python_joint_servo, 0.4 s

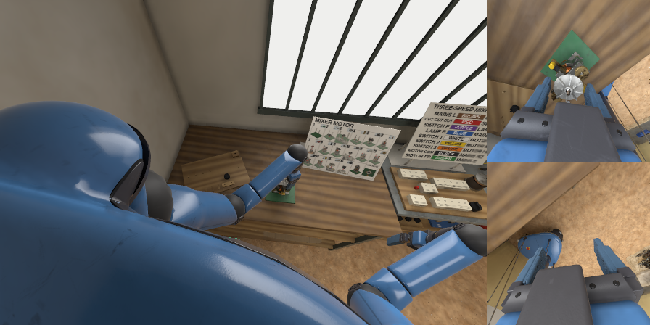R joints 31 15 99 0 -113 -31, 452 -441 202, 0 0 -100, 0 -100 0, 94. L joints -20 19 82 0 -102 -16, 523 53 146, 0 0 -100, -60 -80 0, 67. Torso joints 830. Base. Head 30 58. Camera 90 34 921, 46 27 -85, 50 -87 0
right.servo_j([0.545, 0.258, 1.721, 0.000, -1.980, -0.545])
right.gripper.move(0.094)
left.servo_j([-0.354, 0.332, 1.438, -0.002, -1.772, -0.284])
left.gripper.move(0.067)
torso.move(0.830)
base.move(0.000, 0.000, 0.000)
head.move(0.523, 1.012)

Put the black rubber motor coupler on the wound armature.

right.servo_j([0.530, 0.260, 1.715, -0.018, -1.964, -0.546])
left.servo_j([-0.348, 0.309, 1.491, -0.002, -1.801, -0.290])
left.gripper.move(0.065)
